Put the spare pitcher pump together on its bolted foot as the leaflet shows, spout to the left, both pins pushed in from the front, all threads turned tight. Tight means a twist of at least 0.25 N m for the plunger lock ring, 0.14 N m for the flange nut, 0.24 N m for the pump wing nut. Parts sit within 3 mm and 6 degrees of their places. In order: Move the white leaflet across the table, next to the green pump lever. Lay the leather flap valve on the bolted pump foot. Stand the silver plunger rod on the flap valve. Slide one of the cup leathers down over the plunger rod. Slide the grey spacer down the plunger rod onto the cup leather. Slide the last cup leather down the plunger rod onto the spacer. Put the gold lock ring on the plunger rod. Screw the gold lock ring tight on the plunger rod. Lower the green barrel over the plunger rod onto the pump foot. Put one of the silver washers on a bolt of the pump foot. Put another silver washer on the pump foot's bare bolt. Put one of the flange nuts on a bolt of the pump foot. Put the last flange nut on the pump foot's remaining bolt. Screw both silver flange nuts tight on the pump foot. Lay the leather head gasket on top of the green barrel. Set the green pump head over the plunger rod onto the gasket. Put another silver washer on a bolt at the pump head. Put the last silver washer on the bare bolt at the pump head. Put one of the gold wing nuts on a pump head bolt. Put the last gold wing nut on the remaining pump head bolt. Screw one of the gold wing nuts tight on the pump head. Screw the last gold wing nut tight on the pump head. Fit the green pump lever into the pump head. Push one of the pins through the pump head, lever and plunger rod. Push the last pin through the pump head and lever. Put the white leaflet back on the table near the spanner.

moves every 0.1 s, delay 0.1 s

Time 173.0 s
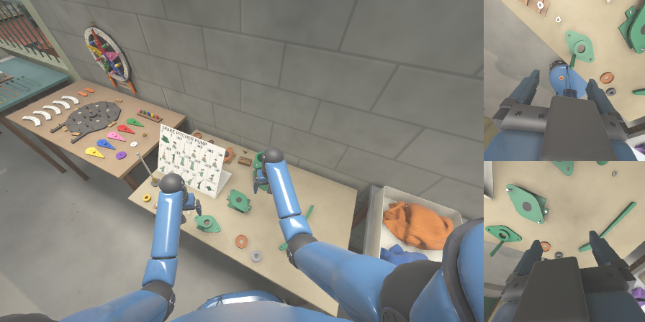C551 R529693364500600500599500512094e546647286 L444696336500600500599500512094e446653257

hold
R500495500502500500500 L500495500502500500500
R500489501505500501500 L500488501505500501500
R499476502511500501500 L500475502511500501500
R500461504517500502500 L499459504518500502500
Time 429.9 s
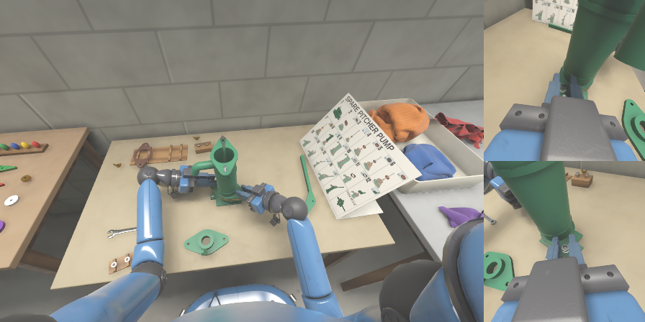C551 R499662345425547546552500586019e555655241 L475661356589534530532500405019e441652261

R499499497500463500500 L499500502500463500500
R499499497500463500500 L499500502500463500500
R500499498499464500495 L498500502500464500495
R501500498499470499500 L498499501501471500500
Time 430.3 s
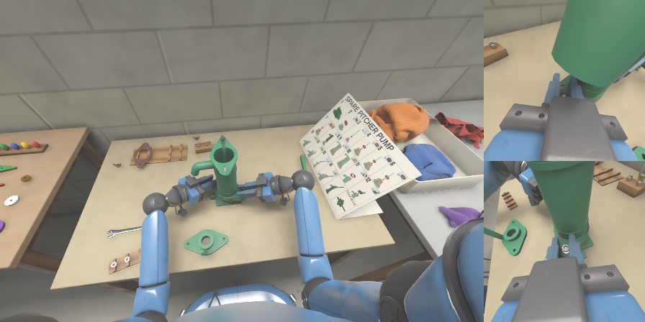C551 R499661343411546499498500600019e553654267 L474661357559535572577499437019e447656236

R500500498500479499500 L498499501501479500500
R499499499500489500500 L499500500501489499495
R500499500500498500500 L500500499500498500495
R500500501500508499495 L501501500500507500500
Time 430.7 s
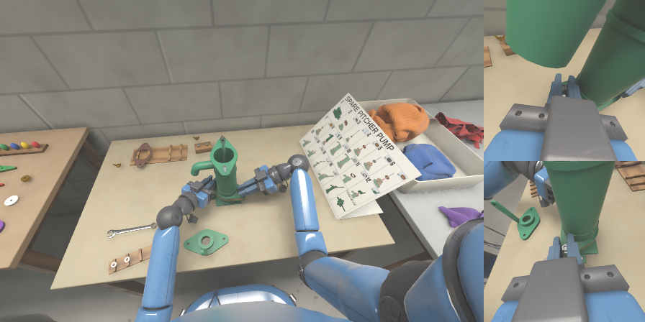C551 R499661343414547481479500598014e553652276 L474661357545534583588500453013e447655230

R500500502500517499500 L501501499500516500500
R499501503500526500500 L502501499499526500497
R500501504500534500500 L502501499500534500497
R500501504500537500497 L502501498500537500497
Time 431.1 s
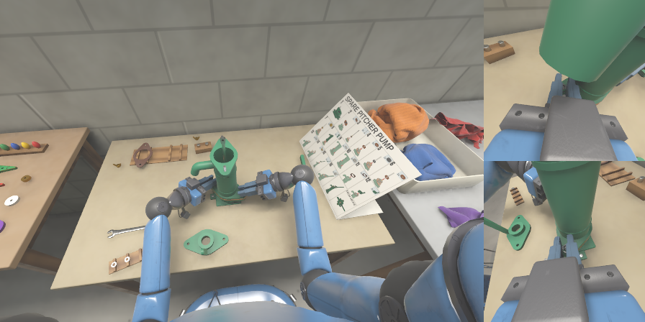C551 R499661344413547515516500599012e553655258 L474661357572534561565499424012e445655244

R500501504500537500497 L502501498500536501505
R501502504499537500497 L501501498500536501500
R501502503499535500510 L501501498500535500510
R501501502500528500507 L500500498500528500507
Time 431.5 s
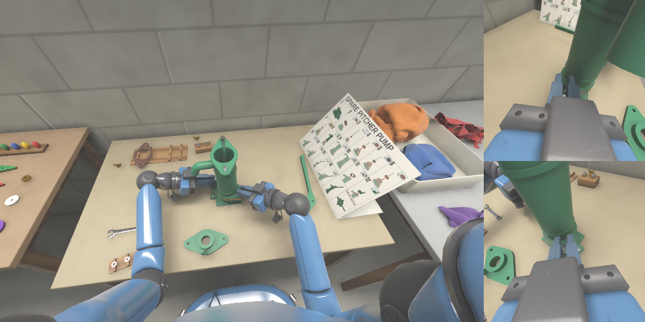C551 R499661345435548559567500574012e557655236 L475661356593533513514500401012e438648271

R501501501500520500500 L500500499500520500500
R500500500500510501500 L499500500501510500500
R500499499500501501500 L499499500501501501500
R500500499500492500500 L500500500500492501500
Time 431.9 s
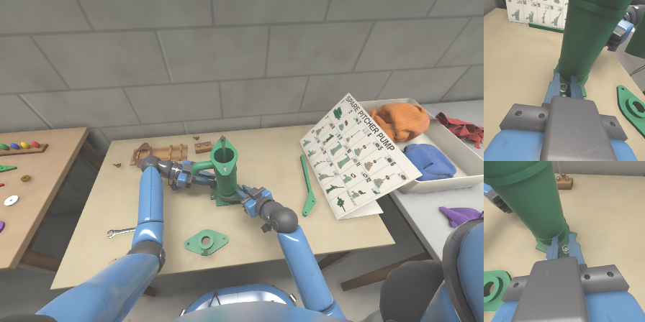C551 R500661345446547570579500561019e561654232 L475661355594534496496500400019e437644279

R499500499500484500500 L501500501500484500500
R498500499499474500500 L501500502500474500500
R497500498499467500500 L500500503500466500500
R498499497500463500500 L499500503500463500500
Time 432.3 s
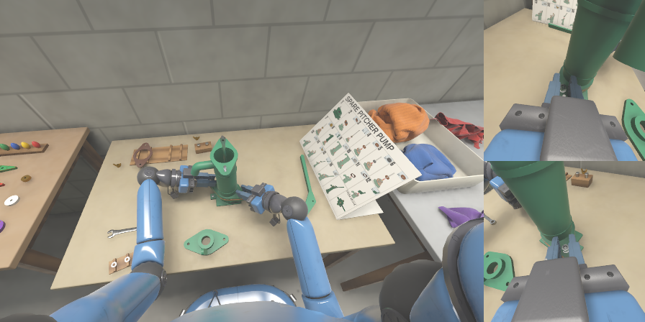C551 R499662345428548551558500582019e556655237 L475661356591534524525500403019e439650268

R499499497500462500500 L499500502500463500500
R500499497500463500500 L499500502500463500500
R500500497500464500495 L498500502500465499495
R500500498500471500500 L498499501501471499500
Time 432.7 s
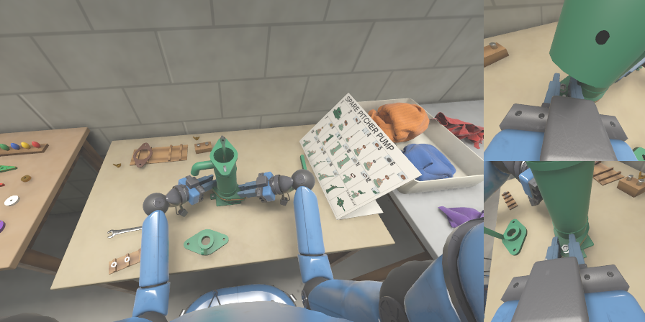C551 R499661343412547498498500600019e553654267 L474661357560535572577499437019e447656236

R500499499499480500500 L498499500501479500500
R500500499499489499500 L499499500500489500500
R500500500500498499495 L500500500500498500500
R500500501500508500500 L500501500500507500495
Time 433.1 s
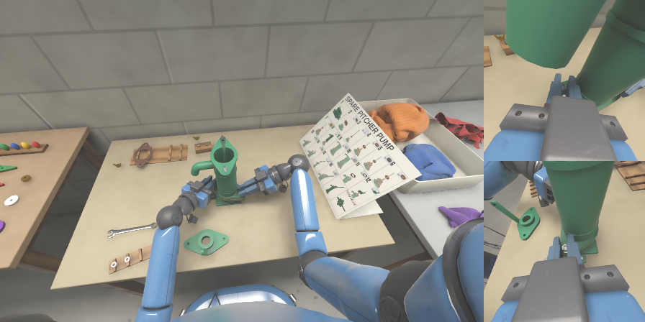C551 R499661343414547481479500598013e553651276 L474661357544534583588499453014e447655230

R499500502500516500497 L501501500500516500500
R499501503500526499500 L502502500500526500500
R500501504500534500497 L503502499500534500500
R500501504500537500497 L502502499500536500497
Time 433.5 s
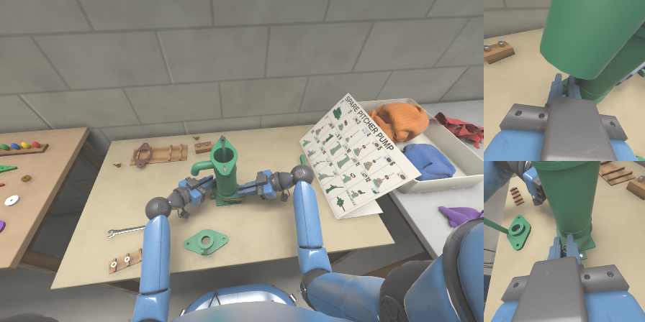C551 R499661344412547508509500600012e553654265 L474661357567534566570499429012e446656238

R500501504500537500497 L502501499500537500497
R501502504500537500497 L502501498500537501497
R501502503499535500510 L501501498501535501507
R501501502500528500507 L500501499500528500500
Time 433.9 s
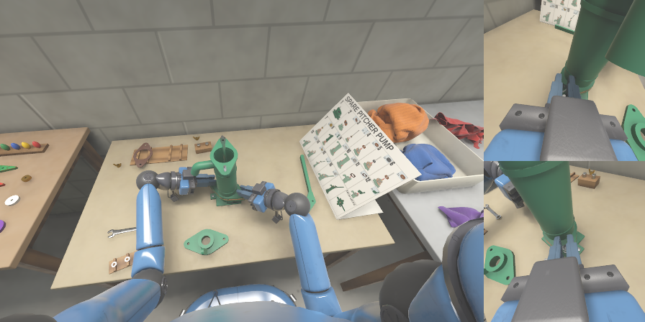C551 R499661345431547555562500579012e555655240 L475661356592534519520500402012e440651264

R501501501500520500500 L500500499500520500500
R500499500500510501500 L500500500501510500500
R500498499500502501500 L500499500500501501500
R500500499500493500500 L500499500500492501500
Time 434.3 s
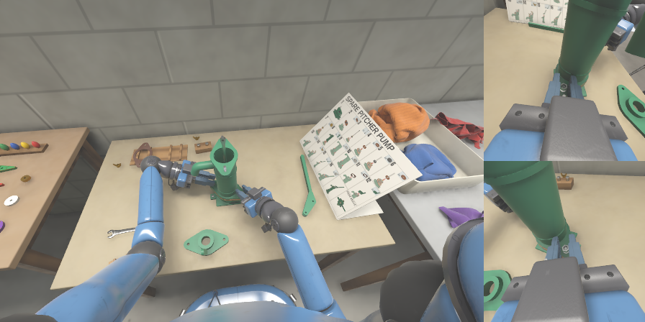C551 R500661345446547570579500561019e561654232 L475661355594533495495500400019e437644280

R499500499500484500500 L500500501500484500500
R498500499499474500500 L501501502500474500500
R498500498499466500500 L500501503500466500500
R498499497500463500500 L499500502500463500500
